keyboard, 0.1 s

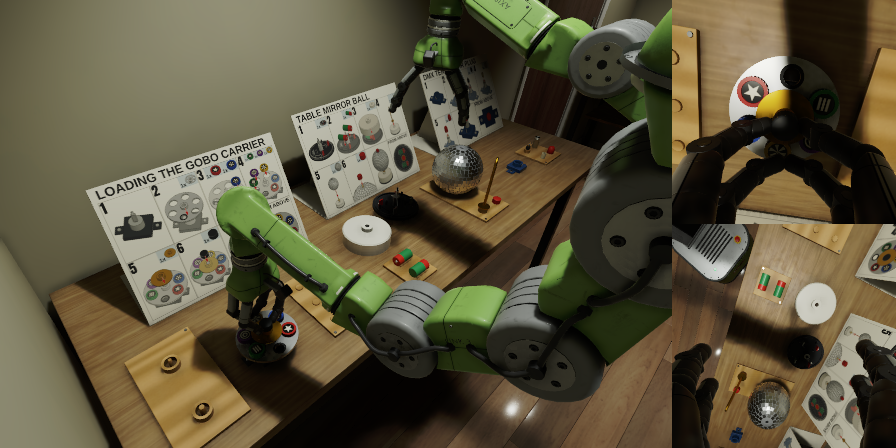R 202 330 832, -2 100 -1, -91 -1 41, 126, tips 18 -74 147, 18 74 147, -18 74 147, -18 -74 147. L -139 625 517, 0 100 0, -64 0 -77, 19, tips 19 18 147, 18 -17 146, -18 -6 142, -18 7 143. Base. Camera 699, 1 61 79, 100 -2 0

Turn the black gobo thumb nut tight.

L> d3 w2 e12 x15 thumb 0 2 1 index 0 -3 1 middle 0 -3 1 ring 0 3 1
